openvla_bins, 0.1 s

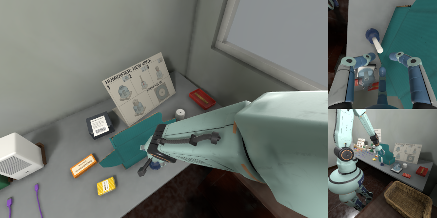R -34 168 570, -16 34 93, -40 -88 26, 38, tips 0 -27 146, 23 14 147, -24 14 147. Base. Head 17 50. Camera 720, 0 -64 -77

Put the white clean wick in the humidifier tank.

126 132 134 128 128 128 61 128 130 127 125 127 127 130 126 127 128 128 128 128 128
